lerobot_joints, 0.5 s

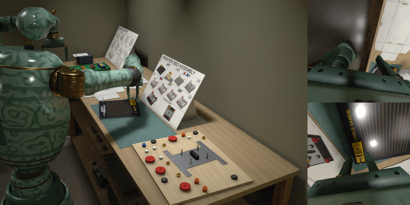R joints 92 17 -84 58 -132 106 -35, 630 -135 41, 0 0 -100, -68 74 0, 38. L joints 143 55 -118 108 149 -109 135, 463 286 239, 0 0 -100, 78 -62 0, 110. Torso joints 258. Base. Camera -659 -1074 720, 78 48 -41, 53 -85 1
{"right_j1.pos": 91.7, "right_j2.pos": 16.5, "right_j3.pos": -84.5, "right_j4.pos": 57.6, "right_j5.pos": -132.4, "right_j6.pos": 105.7, "right_j7.pos": -35.1, "right_grip.pos": 35, "left_j1.pos": 142.6, "left_j2.pos": 54.5, "left_j3.pos": -118.4, "left_j4.pos": 108.4, "left_j5.pos": 148.7, "left_j6.pos": -109.0, "left_j7.pos": 134.6, "left_grip.pos": 100, "t1.pos": 258.4, "forward.pos": 0.0, "left.pos": 0.0, "turn_left.pos": 0.0}

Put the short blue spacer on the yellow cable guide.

{"right_j1.pos": 92.8, "right_j2.pos": 35.6, "right_j3.pos": -82.8, "right_j4.pos": 79.9, "right_j5.pos": -132.8, "right_j6.pos": 110.8, "right_j7.pos": -34.7, "right_grip.pos": 35, "left_j1.pos": 142.8, "left_j2.pos": 54.6, "left_j3.pos": -118.4, "left_j4.pos": 108.4, "left_j5.pos": 148.8, "left_j6.pos": -109.1, "left_j7.pos": 134.7, "left_grip.pos": 100, "t1.pos": 257.7, "forward.pos": -0.2, "left.pos": -0.2, "turn_left.pos": 0.0}
